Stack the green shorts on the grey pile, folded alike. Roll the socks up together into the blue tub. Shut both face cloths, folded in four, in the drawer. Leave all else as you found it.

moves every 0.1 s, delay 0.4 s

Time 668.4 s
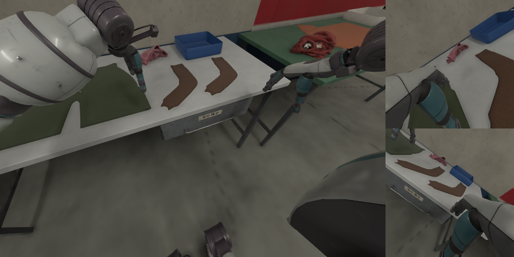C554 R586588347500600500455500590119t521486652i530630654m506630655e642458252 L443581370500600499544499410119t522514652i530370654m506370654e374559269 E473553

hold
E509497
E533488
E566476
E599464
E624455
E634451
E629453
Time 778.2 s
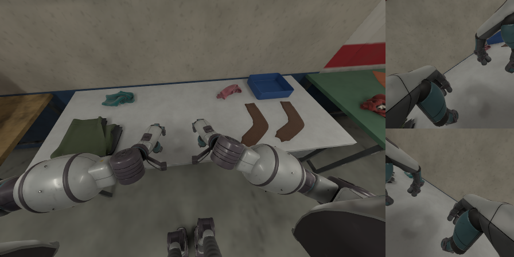C555 R506638332488595529476469592051t522522654i530594654m506593654e625628261 L460641327505594534495534406051t521478653i530406655m506407654e342596247 E494554

B503458500
B502459500
B502459501
B503459501
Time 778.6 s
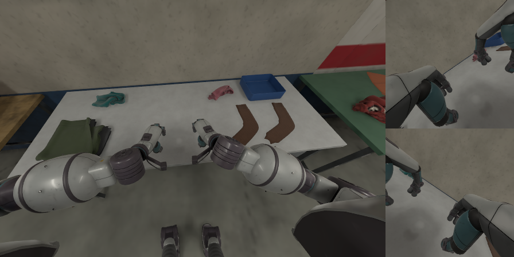C555 R506638332488595529476469592051t522522654i530594654m506593654e625628262 L460641327505594534495534406051t521478653i530406655m506407654e343596248 E494554

B503459501
B503459501
B502460501
B502460500
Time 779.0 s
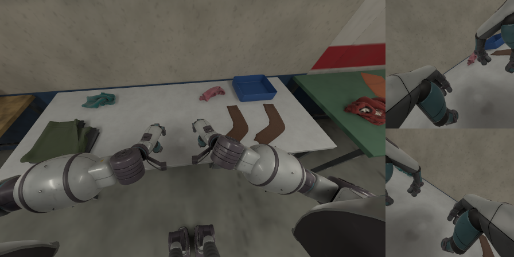C555 R506638332488595529476469592051t522522654i530594654m506593654e627628262 L460641327505594534495534406051t521478653i530406655m506407654e345596248 E494554

B502461500
B503461501
B503462501
B502462501
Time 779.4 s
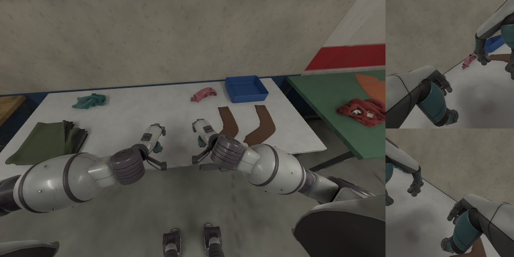C555 R506638332488595529476469592051t522522654i530594654m506593654e625628261 L460641327505594534495534406051t521478653i530406655m506407654e342596247 E494554

B502463501
B502463501
B502464500
B502465500
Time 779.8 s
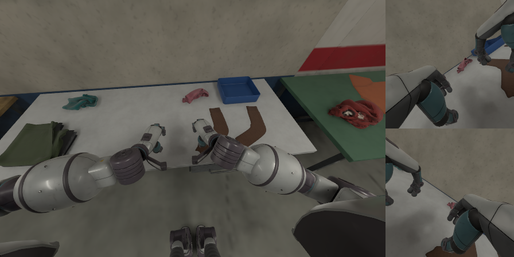C555 R506638332488595529476469592051t522522654i530594654m506593654e627628262 L460641327505594534495534406051t521478653i530406655m506407654e345596248 E494554

B503466501
B503466501
B502467500
B501468500
